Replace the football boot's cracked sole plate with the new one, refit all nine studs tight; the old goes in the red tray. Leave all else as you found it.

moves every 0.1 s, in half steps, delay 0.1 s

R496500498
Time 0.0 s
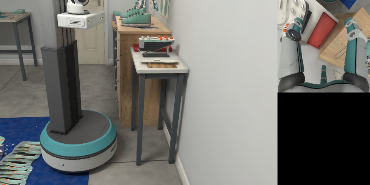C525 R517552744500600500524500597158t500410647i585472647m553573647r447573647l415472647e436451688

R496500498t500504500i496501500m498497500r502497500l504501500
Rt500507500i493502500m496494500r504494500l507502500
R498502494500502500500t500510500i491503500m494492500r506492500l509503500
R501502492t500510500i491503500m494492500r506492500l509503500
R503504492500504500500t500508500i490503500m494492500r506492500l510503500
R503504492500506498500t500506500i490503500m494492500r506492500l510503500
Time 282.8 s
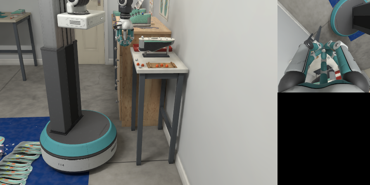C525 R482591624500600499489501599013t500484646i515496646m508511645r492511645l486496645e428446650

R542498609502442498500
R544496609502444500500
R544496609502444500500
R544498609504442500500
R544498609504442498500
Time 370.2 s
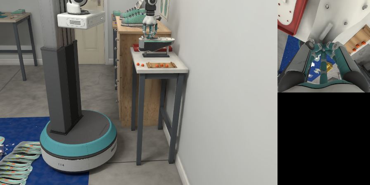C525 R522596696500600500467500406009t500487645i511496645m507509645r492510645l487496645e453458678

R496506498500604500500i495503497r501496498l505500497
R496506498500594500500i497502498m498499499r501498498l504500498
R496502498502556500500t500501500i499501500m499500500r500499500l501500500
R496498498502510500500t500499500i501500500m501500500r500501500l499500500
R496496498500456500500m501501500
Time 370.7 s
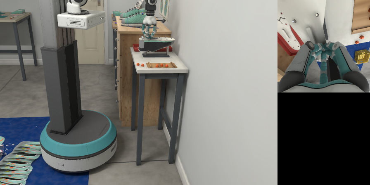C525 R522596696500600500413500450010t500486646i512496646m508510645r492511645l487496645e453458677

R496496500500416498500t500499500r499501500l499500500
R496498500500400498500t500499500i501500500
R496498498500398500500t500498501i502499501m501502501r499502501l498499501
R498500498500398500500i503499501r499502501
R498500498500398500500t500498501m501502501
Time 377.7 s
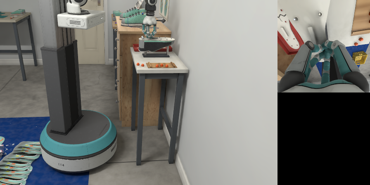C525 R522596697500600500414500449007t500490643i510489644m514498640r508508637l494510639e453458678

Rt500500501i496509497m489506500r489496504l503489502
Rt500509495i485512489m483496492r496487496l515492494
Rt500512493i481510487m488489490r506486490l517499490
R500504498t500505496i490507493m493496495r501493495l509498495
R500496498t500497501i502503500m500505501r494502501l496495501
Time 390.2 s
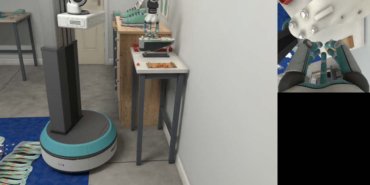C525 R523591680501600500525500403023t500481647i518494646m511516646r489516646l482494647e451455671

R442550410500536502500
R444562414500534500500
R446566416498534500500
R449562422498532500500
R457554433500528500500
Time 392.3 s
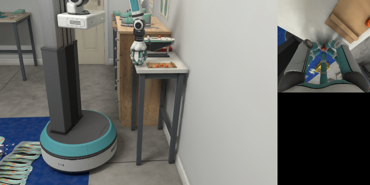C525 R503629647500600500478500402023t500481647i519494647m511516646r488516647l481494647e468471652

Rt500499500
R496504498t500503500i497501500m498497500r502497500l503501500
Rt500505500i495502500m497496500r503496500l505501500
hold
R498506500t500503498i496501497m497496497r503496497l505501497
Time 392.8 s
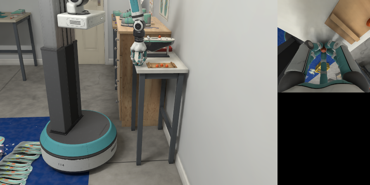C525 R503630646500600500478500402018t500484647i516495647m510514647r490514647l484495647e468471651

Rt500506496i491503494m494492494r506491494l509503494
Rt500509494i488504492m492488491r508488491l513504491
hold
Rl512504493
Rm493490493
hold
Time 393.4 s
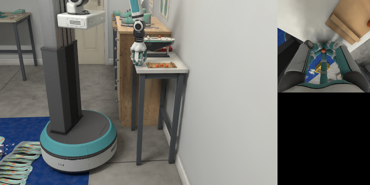C525 R503631647500600500478500402015t500485645i514495645m509512645r491513645l485495645e468472651

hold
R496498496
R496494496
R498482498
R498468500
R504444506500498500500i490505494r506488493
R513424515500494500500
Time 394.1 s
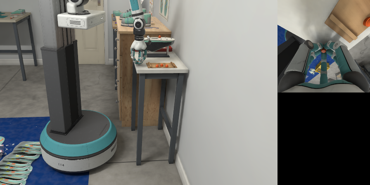C525 R503626647500600500479500402015t500485645i514495645m509512645r491513645l485495645e466469652

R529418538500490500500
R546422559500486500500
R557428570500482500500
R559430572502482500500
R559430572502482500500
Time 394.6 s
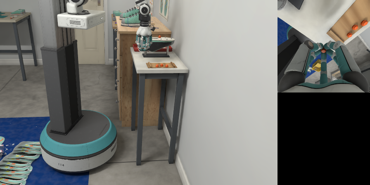C525 R513605659501600499489499401015t500485645i514495645m508512645r491513645l485495645e455458661

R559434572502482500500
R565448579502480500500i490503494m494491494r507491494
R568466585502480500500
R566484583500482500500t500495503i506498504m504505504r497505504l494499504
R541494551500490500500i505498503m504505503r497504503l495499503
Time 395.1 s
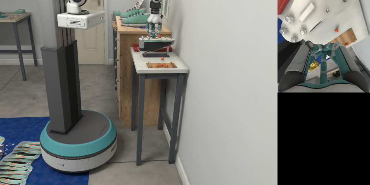C525 R531590681500600500507500400005t500489643i509497643m506508643r494508643l490496643e454458671

R511500515t500501500i499501499m499499499r502499499l501501499
Rt500500501i501500501m501501501r500501501l499500501
R496500498500500500500t500501500i499500500m500499500r501499500l501500500
Rt500504498i494502497m496495497r504494497l506502497
Rt500500501i501500501m501501501r499501501l499500501
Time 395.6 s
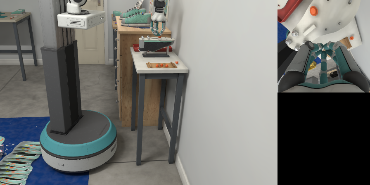C525 R537589688500600499512499401011t500486646i513496645m508511645r492511646l487496645e457460674

Rt500501500i500501500m499500500r500499500l500501500
Ri499500500m499499500r501499499l501501500
R496500498t500499500i501499501m500501501r499501501l499500501
R498500496t500496501i504499501m502503501r497504501l496499501
R507500488t500493501i507498501m504506501r495506501l493498501
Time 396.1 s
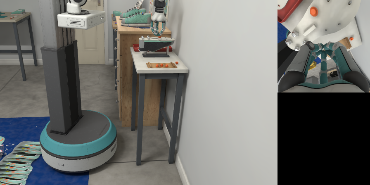C525 R537589688500600499512499401010t500487646i512496645m507511645r493510646l488496645e457460674

R520502477502498498500t500491501i509497501m506507501r495508501l491497501
R539504459502494498500t500494500
R558508442500492500500
R571522433500490500500r499501500
R573542429500490500500m500501500
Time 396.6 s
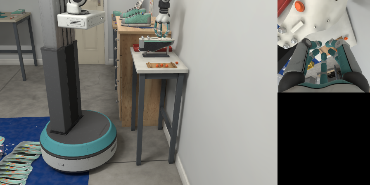C525 R546590680500600500515500401029t500477647i521493647m513518647r487519647l479493647e463465670

R569560431500490498500
R563572436500490498500
R556572446500490498500
R547564453498492498500
R532546466498494498500
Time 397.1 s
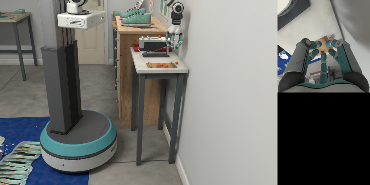C525 R565606663499600501525501403030t500477647i522493647m513519647r487518647l478493647e479485663

R517528479
R507512490500498498500
hold
hold
R496500500500500498500
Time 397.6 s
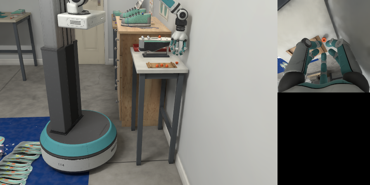C525 R570613658500600500528500404030t500477647i522493647m513519647r487518647l478493647e483493660

hold
hold
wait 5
R496502500500498502500t500501500i499500500m499499500r501499500l501500500
R496508500500494502500t500504498i495502497m497495497r503495497l506502497
R498516500498488502500t500501500i498501500m499499500r501498500l502500500
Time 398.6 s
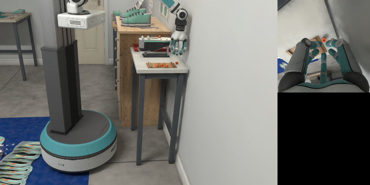C525 R570613658499600500529500404028t500478647i521493647m513518647r487518647l478493647e483494661

R498522500498482502500t500501500i498501499m499498499r501498499l503501499
R500528500500478502500t500504498i494502497m496495497r504495497l506502497
R500534498500478502500t500500501i500500501m500500501r500500501l500500501
R496536498500486502500t500501500i499500500m500499500r501499500l501500500
R496532500500492502500t500504498i495502497m497496497r503495497l506502497
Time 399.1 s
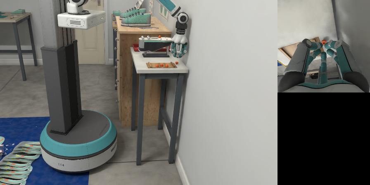C525 R571619658497600499544500410019t500481645i516495644m510514644r490513645l484495645e486499661

R496530498500496502500t500500501i501500501m501501501r499502501l498499501
R496528498498498502500t500498501i503499502
R494522498
R496514500500500500500
R496510498
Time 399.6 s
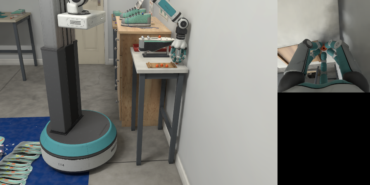C525 R571628658495600497548500412023t500480646i518494646m511515646r489516646l482494646e488506661

R496510498
R496510498
R496508498t500501500i499500500m499499500r501498500l502501500
R496506498t500505500i496501500m497496500r503496500l505502500
R496506500r503496500
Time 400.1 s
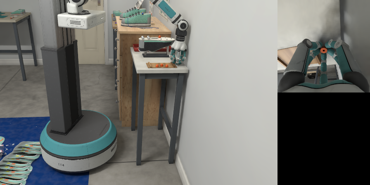C525 R571630658495600498547500412023t500480646i519494646m511516646r489516647l482494647e488508661

R496506500t500505500i495502500m497496500r503496500l505502500
Rt500501499i498501499m498497498r502497498l503501498
Rt500505496i493502495m494492494r505492494l508503495
Rt500509494i488504492m491488491r508488491l514504492
Rt500510494i487504492m491488491r508488491l514505492
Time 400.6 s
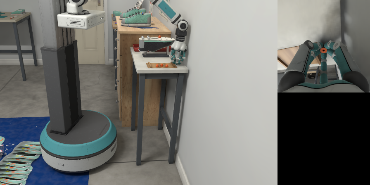C525 R570630658495600498548500412016t500483646i515495646m509513646r491512646l485495646e488508661

R496500500t500510495r508489493
R496496500
R498492500
R496490498
hold
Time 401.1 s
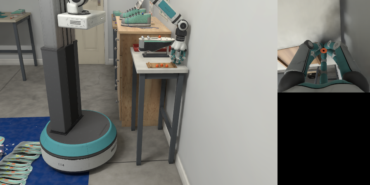C525 R571629658495600498548500412014t500484646i515495646m509512646r492512646l486495645e488507661

hold
hold
R498490500
R498478500
R498474500
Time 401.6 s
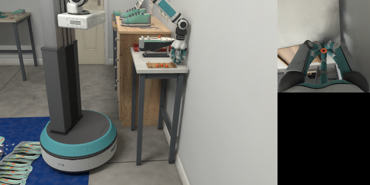C525 R571627658495600498547500412014t500484646i515495646m509512646r492512646l486495645e488506661

R498476498
R496478498
R494478498
R484476499500502502500
R470474496500502506500m492487492r507489492l512505493
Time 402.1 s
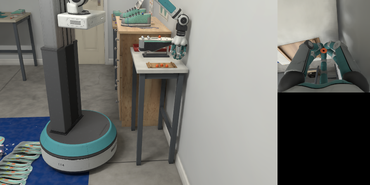C525 R570621658495600498547500412014t500484646i515495646m509512646r492512646l486495645e486501661

R450478495499502508500
R430490493499504512500
R412498492499504516500
R399502489501504518500
R393502488499504518500
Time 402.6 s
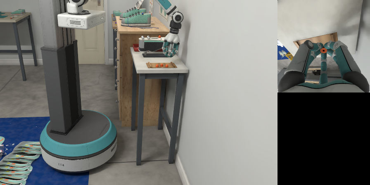C525 R553617656485599497544504411014t500484646i515495646m509512646r492512646l486495645e482491661

R395500489499504518500
R407502489499504518500
R422506491499504514500
R444516494499502510500
R462526495500502506500
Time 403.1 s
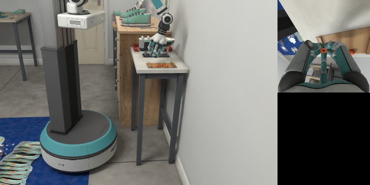C525 R527618654470595497540509409014t500484646i515495646m509512646r492512646l486495645e477481659

R480528497
R490522497
R496518500
R498516500
R498516500
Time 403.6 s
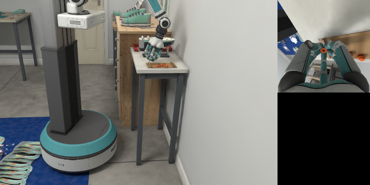C525 R524624654469595497539510409014t500484646i515495646m509512646r492512646l486495645e478484659

R496516498t500508496i490503495m494490493r505492495l509504495
Rt500503499i497501499m498497498r502497499l503501499
R498502498t500499500i501500500m500501500r500501500l499500500
hold
Rt500499499m500500499r500500499
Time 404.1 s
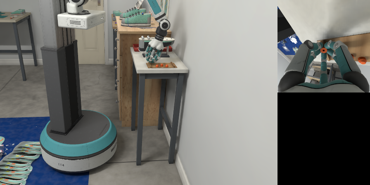C525 R524626653469595497539510409017t500483646i516495646m510513646r491513646l485494646e479486659

Ri501500499m500500499r499500499l499500499
Rt500497500i503499500m502502500r498502500l497499500
Rt500496500i505498500m503504500r497504500l495498500
Ri503499500l496499500
Ri502499500r498503500l497499500
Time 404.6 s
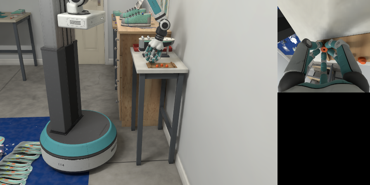C525 R524626653469595497539510409024t500479646i520494646m512516646r489516646l481493646e479486659

Rt500498501i502499501m501503501r498503501l497500501
Rt500494501i506498501m503505501r496505501l494499501
Rt500492501i508498501m504506501r495507501l492498501
Rt500494500m504505500
hold
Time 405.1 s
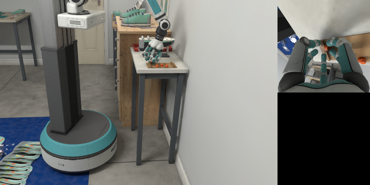C525 R524626653469595497539510409039t500472647i526492647m516522647r484522647l474492647e479486659

hold
hold
hold
hold
R498500498500500494500
R498502500504500472500
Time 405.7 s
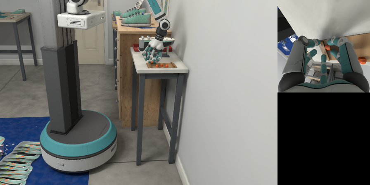C525 R524626653470595497539509409044t500470646i528491647m518524647r483525647l471491647e479486659

R498506500505500450500
R500504498505500450500
R508502499502500472500
R512502499501500492500t500503500i496501500m498498500r502497500l503501500
Rt500506500i493502500m496495500r504494500l507502500
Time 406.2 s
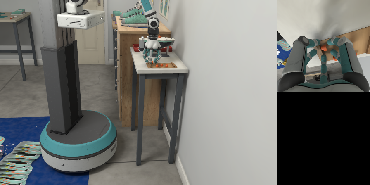C525 R527627654500600500541500409043t500471646i528491647m518524647r483524647l472491647e473477657

Rt500509500i490503500m494492500r506491500l510503500
Rt500505500i494502500m497496500r503495500l505502500
Rt500505500i494502499m497495499r504495499l506502499
Rt500501499i496501498r502497498
Rt500505497i492502496m495493496r505493496l508502496
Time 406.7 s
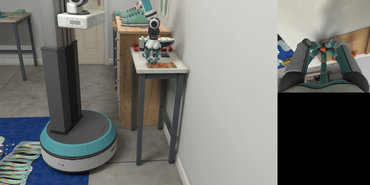C525 R527627654500600500541500409025t500480647i519494647m513517647r488516647l481494647e473477657

Rt500502500i499500500m499499500r501499500l502500500
Rt500500501i499500500m499499500r500499500l501500500
Rt500502499i496501498m498497498r502497498l504502498
Rt500505498i493502497m495494497r504494497l507503497
Rt500499501i502499502m501502502r499502502l498500502
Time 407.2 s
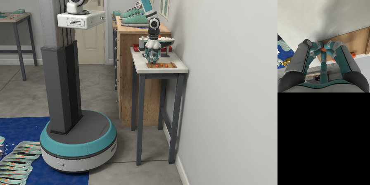C525 R527627654500600500541500409015t500483645i513495644m509512644r491512644l486495645e473477657

Rt500498501i502500501m501502501r499502501l498499501
Rt500501499i498501498m499498498r502498498l503501498
R500502498t500500501i503500501m501501501r499502501l497499501
R504500500
R506500500
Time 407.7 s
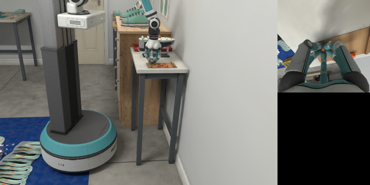C525 R528627654500600500541500409015t500483646i514495645m509512645r491512645l486495645e473477657

R508502499
R510502499l499499501
R512502501
R512502501
R512504499l503501500
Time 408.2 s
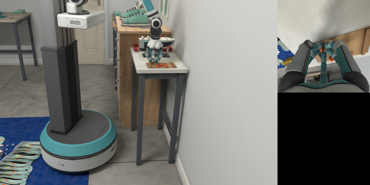C525 R530627654499600500541500409019t500482647i517495646m510514646r490514646l480494647e474478658

R510506499t500497500i503499501m502503501r498503501l501500500
Rt500494500i505498500m503505500r496505500l499499499
Rt500495500
Rm502503500
R500506500l503501499
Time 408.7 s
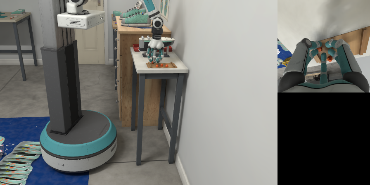C525 R532627654499600500541500409029t500477647i521493646m513518646r487518646l475492647e475479658

hold
R500500498l504501499
R500486498l505501499
R498466498l504501499
R496440500l501500500
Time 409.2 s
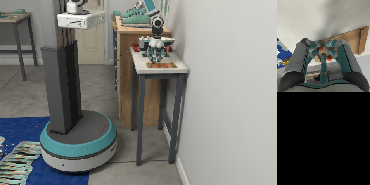C525 R533624654500600500541500409030t500477647i522493646m513519646r486519646l479493646e474478658

R496436498l499500500
R496450498
R498472498
R498490498
R498498498
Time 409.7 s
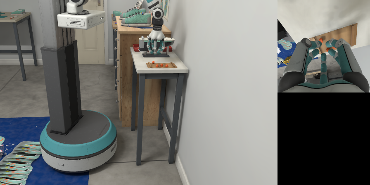C525 R532612654500600500541500409030t500477647i522493646m513519646r486519646l479493646e467469659

hold
hold
R498506500500500506500t500501500i499500500m499499500
R498512500499498514500t500504498i495502498m497495498r503496498l505501498
R498520500499498518500t500501500i500500501m500499500r501499500l500500501
R496528500499498518500i501500501
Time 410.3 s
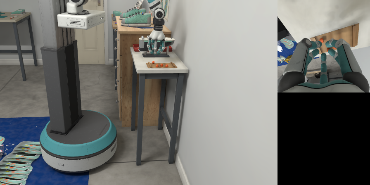C525 R532613654493600499542502409026t500479646i519494646m512516646r487517645l480494645e471473659

R496534500499498516500i502499501
R494536498499498516500
R492536497499500516500
R490534499499500516500
R490528499
